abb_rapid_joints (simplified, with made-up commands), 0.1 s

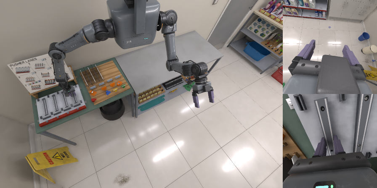R joints -20 74 -68 60 -1 15 -104, 3 -685 893, 1 1 -100, 14 -99 -1, 27. L joints 33 2 -9 105 20 -86 -11, 675 219 1407, 78 0 -62, 0 -100 0, 94. Torso joints 717. Base. Camera 846 -276 2075, -46 20 -87, 34 94 4
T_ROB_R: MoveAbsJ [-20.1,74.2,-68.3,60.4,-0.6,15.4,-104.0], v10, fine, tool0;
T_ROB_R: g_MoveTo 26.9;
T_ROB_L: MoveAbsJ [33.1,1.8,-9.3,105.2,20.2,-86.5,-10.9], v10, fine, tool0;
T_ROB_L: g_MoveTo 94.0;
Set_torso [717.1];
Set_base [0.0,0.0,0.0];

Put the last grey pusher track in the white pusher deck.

T_ROB_R: MoveAbsJ [-19.2,72.5,-68.3,58.0,-1.5,15.9,-104.6], v100, fine, tool0;
T_ROB_R: g_MoveTo 0.0;
Set_base [0.0,-0.1,0.0];
